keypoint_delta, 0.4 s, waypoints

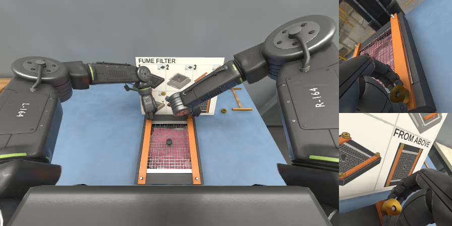R 104 489 325, -1 100 0, 79 0 62, 21, tips 12 22 104, 20 55 105, 5 56 104, -9 36 47, -18 35 42. L -105 489 326, 1 100 0, -32 0 95, 21, tips 10 -23 104, 20 -56 105, 5 -56 105, -8 -36 47, -18 -35 43. Base. Head 0 55. Camera 553, 0 82 57, 100 0 0

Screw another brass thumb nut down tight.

R500499501513501506492501490t501503499i500499500m500498500r500500500l500500500 L499500500501500486493500511t501498500i500501500m500501499r499500501l500500500 B500500500
